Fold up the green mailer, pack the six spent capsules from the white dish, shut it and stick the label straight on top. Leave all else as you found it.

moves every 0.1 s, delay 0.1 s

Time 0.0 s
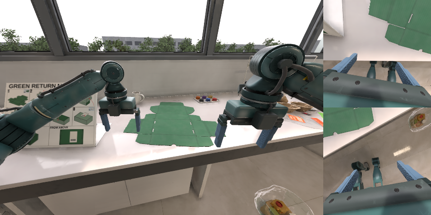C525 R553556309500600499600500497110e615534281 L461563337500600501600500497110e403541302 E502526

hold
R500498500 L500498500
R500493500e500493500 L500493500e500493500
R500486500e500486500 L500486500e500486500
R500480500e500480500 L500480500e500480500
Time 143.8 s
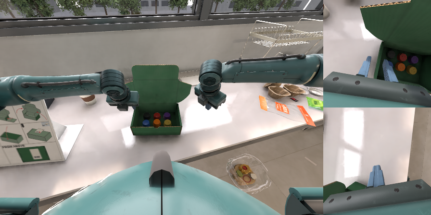C545 R553590339532592521555500417000e603523297 L461590342494590544600505502034e392537297 E500546

hold
hold
hold
R492501500503493500500 L490497505497502493466
R484502500506485501500 L480494510494503485500
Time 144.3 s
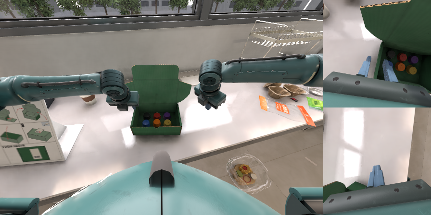C545 R552590339532592521555500417000e602523297 L461590342494590544600505502034e392537297 E500546

R479502499507482501500 L474492513493503481500
R480502500507483501500 L475492513493504482500
R480503500507482501500 L476492514493504482500
R480503500508482502500 L477492515493503482500
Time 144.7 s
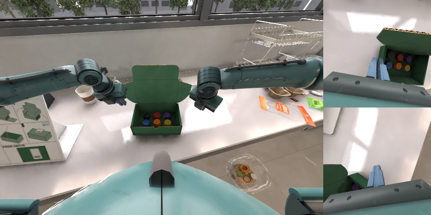C545 R545591339524590537573508432000e602523297 L451587347518592535598482498002e380538285 E500546

R480503500508482502500e499502500 L479492517493503482500
R481503500507483501500 L483493521494504482500
R480503500507483501500 L489495525494504482500
R480503500507482501500 L496497528494503482500
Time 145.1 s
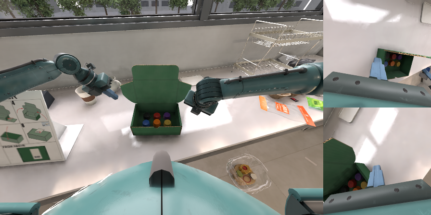C545 R536592339511585551588516455000e602524298 L442584355544587524590456496000e376541280 E500546

R480503500507482501500 L506501530494503485500
R481503500507483501500e501503500 L516505529496502490500
R481505500507482502500e501504499 L527511518498501495500
R482506500508482502500 L532515505
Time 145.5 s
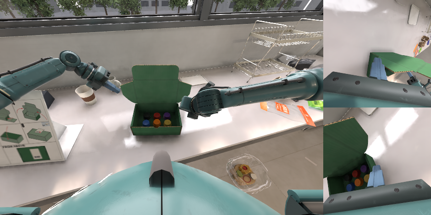C545 R528593339495580560596521480000e602527298 L444584367562577514578437497000e384545288 E500546

R488511499508482501500 L522511499500500500500
R493514500507483501500 L509505499
R497511500504490501500 L500501500
hold
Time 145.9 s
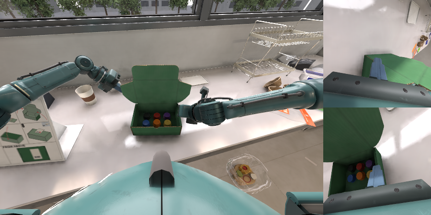C545 R522598339477572565597523508000e605531296 L453588368564576513577436497000e387548292 E500546

hold
R500500500500500500500
R501501501
R501508501
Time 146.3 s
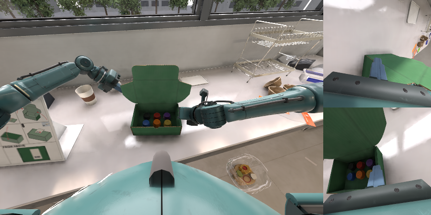C545 R522599339475571566596524511000e606532295 L453588368564576514577436497000e387548292 E500546

R500515500 L500500499
R500516499 L500500494
R500512500e498505502 L500500487501500500500e490495491
L500501480507498500500e480496479
